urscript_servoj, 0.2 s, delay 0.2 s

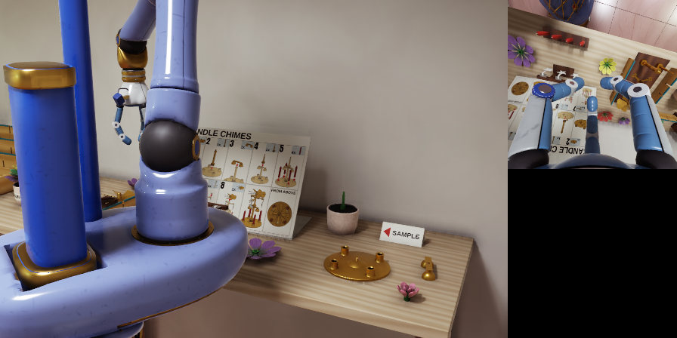R joints -46 19 39 105 -14 61 -14, 146 409 291, 0 -2 -100, -25 97 -2, 29, tips 0 -23 146, 20 11 146, -20 11 146. Torso joints 584. Base. Camera -344 -932 598, 52 81 -27, 85 -53 1
servoj([-0.8061, 0.3355, 0.6774, 1.8378, -0.2406, 1.0705, -0.2473])
rq_move(202)
set_thumb([0.000, -0.023, 0.146])
set_index([0.020, 0.011, 0.146])
set_middle([-0.020, 0.011, 0.146])
set_torso([0.584])
set_base([0.000, 0.000, 0.0000])

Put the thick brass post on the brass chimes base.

servoj([-1.0489, 0.5956, 0.6353, 1.6224, -0.3946, 1.0607, -0.0782])
